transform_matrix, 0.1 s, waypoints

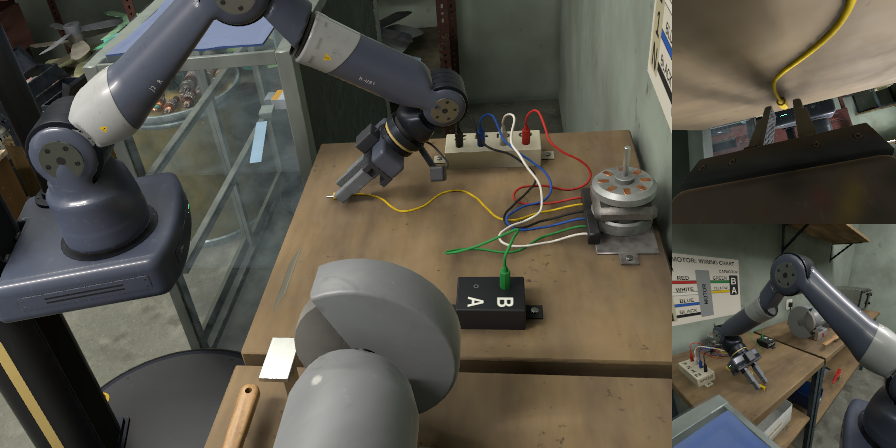R 460 -15 21, -75 14 -65, -18 -98 0, 28. Camera 449 -1005 647, -1 82 -57, 98 -9 -15
matrix: 0.636 -0.184 -0.749 0.460 -0.119 -0.983 0.141 -0.015 -0.763 -0.001 -0.647 0.021; gripper: 0.028

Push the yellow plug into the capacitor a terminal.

matrix: 0.646 -0.186 -0.740 0.461 -0.120 -0.983 0.141 -0.016 -0.754 -0.002 -0.657 0.015
